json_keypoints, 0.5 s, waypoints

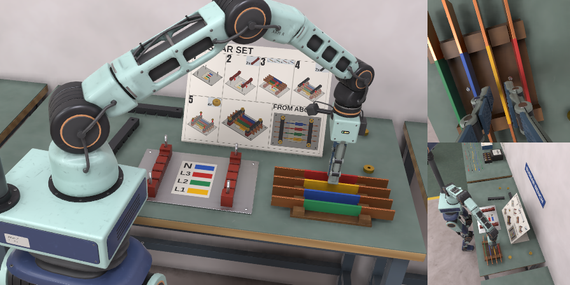R 391 -497 76, 0 1 -100, 100 10 0, 22. Base. Camera -726 -442 860, 81 19 -55, 25 -97 3
{"arm": {"points": [391.2, -497.3, 195.9, 370.0, -498.7, 76.0, 411.3, -494.6, 75.8]}, "base": [0.0, 0.0, 0.000]}

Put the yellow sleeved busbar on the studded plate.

{"arm": {"points": [392.2, -495.6, 166.2, 371.0, -498.4, 46.3, 412.3, -494.3, 46.1]}, "base": [-0.2, 0.2, 0.000]}
